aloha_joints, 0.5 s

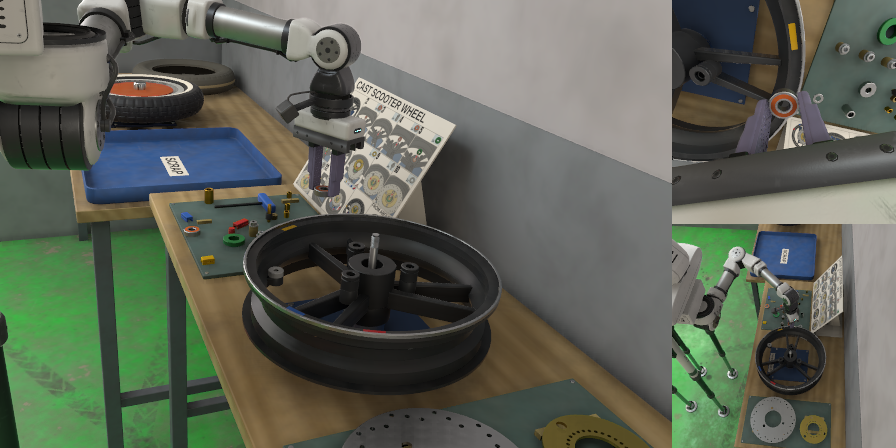R joints -77 105 87 119 75 85 109, 643 116 175, 0 0 -100, -48 88 0, 31. Torso joints 649. Base. Camera 249 -801 541, 38 83 -40, 92 -38 8
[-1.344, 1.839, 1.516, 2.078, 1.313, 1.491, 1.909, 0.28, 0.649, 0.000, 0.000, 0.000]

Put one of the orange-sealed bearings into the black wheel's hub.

[-1.094, 1.902, 1.449, 2.058, 1.223, 1.521, 1.665, 0.00, 0.648, 0.000, 0.000, 0.000]
